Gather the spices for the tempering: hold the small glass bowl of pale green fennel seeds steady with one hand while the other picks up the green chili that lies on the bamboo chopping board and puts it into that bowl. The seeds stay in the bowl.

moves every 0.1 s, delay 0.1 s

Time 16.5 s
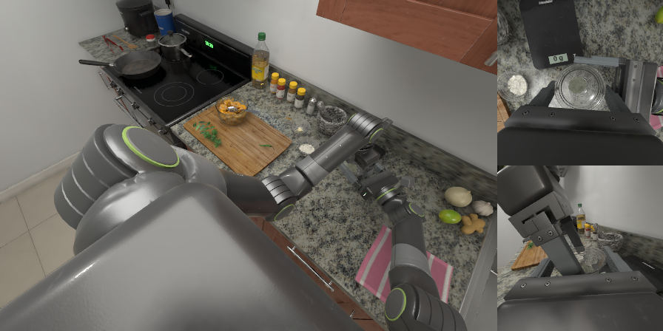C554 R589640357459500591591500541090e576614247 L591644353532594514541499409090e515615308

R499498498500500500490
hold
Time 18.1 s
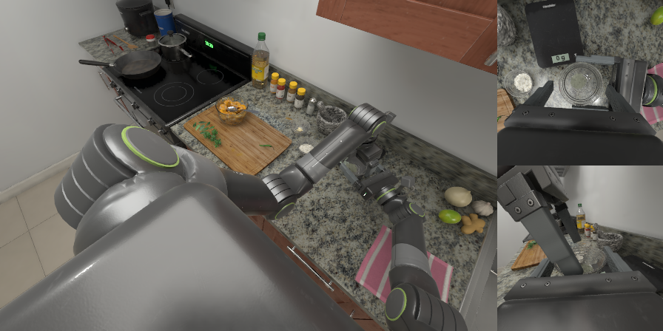C554 R589640357459500591591500541090e576613247 L588635354531594514540500409102e514614312

L460493525499507506500
L457504529499508506492
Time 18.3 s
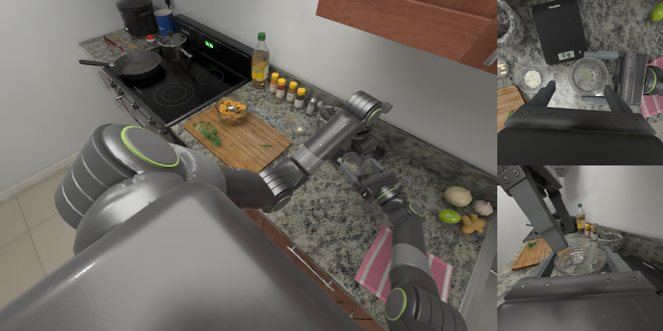C554 R589640357459500591591500541090e576613247 L580631359528595512536501407094e510614318

L456510529498507506500
L457514528498507506492
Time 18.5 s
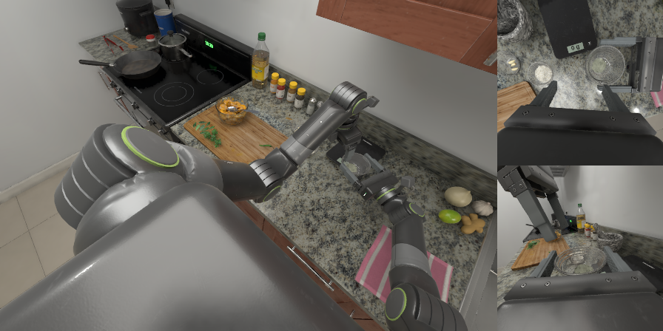C554 R589640357459500591591500541090e576613247 L571633365524597509530502405086e503614324

L459518526499507506500
L460520526499507506492
